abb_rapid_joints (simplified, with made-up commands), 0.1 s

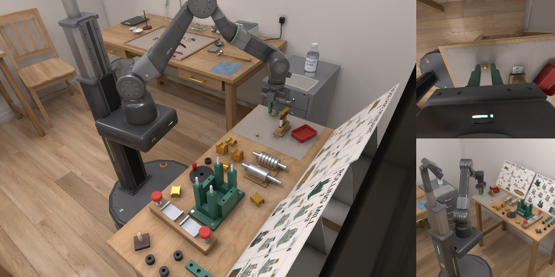R joints -32 54 69 0 57 -49, 598 260 25, 0 0 -100, 99 -15 0, 22. Torso joints 413. Base. Camera 900 -751 753, -42 64 -64, 87 49 -7
MoveAbsJ [-32.0,53.7,69.1,0.1,57.3,-49.3], v10, fine, tool0;
g_MoveTo 22.2;
Set_torso [413.4];
Set_base [0.0,0.0,0.0];

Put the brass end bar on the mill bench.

MoveAbsJ [-31.8,51.9,68.6,0.1,59.6,-49.5], v150, fine, tool0;
Set_base [0.1,0.1,0.0];
